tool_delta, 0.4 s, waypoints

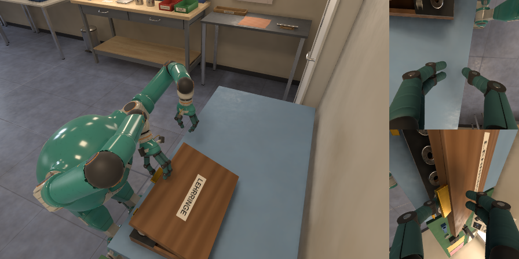R -132 750 569, 34 83 -44, 78 -51 -36, 45, tips 0 -32 146, 12 30 146, -12 30 147. L -39 773 872, 0 100 0, -91 0 40, 29, tips 0 24 145, 12 -22 146, -12 -23 146. Base. Camera 931, 0 67 74, 100 0 0

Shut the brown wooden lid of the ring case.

R501492505499498500497t500503500i500500501m500500500 L500500500500500500501t500501500i500500500m500500500 B500500500
